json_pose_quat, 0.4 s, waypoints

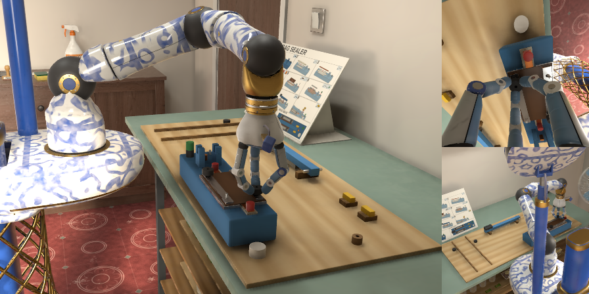R 370 -415 102, 0 0 -100, -71 70 0, 18, tips 0 -17 146, 15 8 146, -15 9 146. Base. Camera 12 -1195 470, 32 89 -32, 94 -33 2
{"arm": {"position": [0.370, -0.415, 0.102], "rotation": [0.001, -0.386, 0.923, 0.002], "gripper": 0.018, "thumb": [0.000, -0.017, 0.146], "index": [0.015, 0.008, 0.146], "middle": [-0.015, 0.009, 0.146]}, "base": [0.000, 0.000, 0.000]}

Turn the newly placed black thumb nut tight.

{"arm": {"position": [0.371, -0.415, 0.102], "rotation": [0.001, -0.387, 0.922, 0.002], "gripper": 0.026, "thumb": [0.000, -0.021, 0.145], "index": [0.019, 0.010, 0.145], "middle": [-0.019, 0.011, 0.146]}}
